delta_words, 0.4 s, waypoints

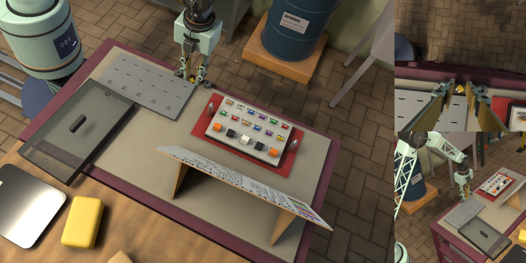R 57 903 733, 0 100 0, 89 0 -46, 32. Base. Camera 1800, 7 87 49, 100 -8 0

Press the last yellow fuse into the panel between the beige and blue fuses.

R down 1 tipaway 0 close 12 B500500500
